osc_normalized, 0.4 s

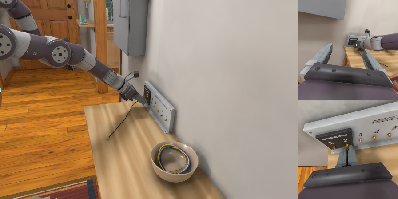R 719 -2 41, 76 -10 -64, -14 -99 -1, 7. L 520 194 185, 88 -44 -18, -44 -90 4, 94. Base. Camera 280 -774 499, 47 76 -45, 87 -49 7

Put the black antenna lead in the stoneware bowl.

[-0.020, 0.002, 0.001, 0.000, 0.000, 0.000, 0.99, 0.000, 0.000, 0.000, 0.000, 0.000, 0.000, -1.00, 0.000, 0.000, 0.000]
